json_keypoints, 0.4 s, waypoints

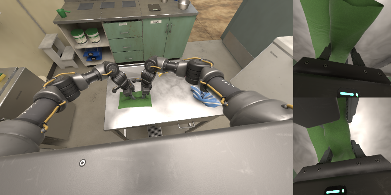R 535 -29 858, -2 21 -98, 100 -1 -2, 56. L 537 42 860, -2 -31 -95, 100 -1 -2, 56. Base. Head -7 60. Camera 116 -8 1536, 49 -6 -87, -12 -99 0
{"right": {"points": [537.3, -54.4, 975.8, 497.3, -28.9, 859.2, 573.2, -30.0, 857.7]}, "left": {"points": [539.0, 79.5, 973.6, 574.7, 41.8, 858.9, 498.5, 42.8, 860.2]}, "base": [0.0, 0.0, 0.000], "head": [-0.122, 1.050]}

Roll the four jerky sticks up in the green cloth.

{"right": {"points": [538.2, -54.7, 975.6, 499.8, -29.5, 859.3, 570.5, -29.9, 857.3]}, "left": {"points": [538.9, 79.2, 972.5, 572.3, 41.8, 857.8, 500.9, 42.3, 859.1]}}
